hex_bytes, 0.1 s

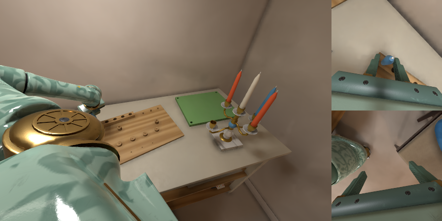R 441 619 -236, 0 100 0, 97 0 -25, 110. L -416 463 506, -46 82 35, 62 1 78, 35. Base. Head 50 41. Camera 1390, 0 66 75, 100 0 0

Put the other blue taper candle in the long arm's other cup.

8008008008008008000008007FD7FA7F27FA7D3E53800800800800800
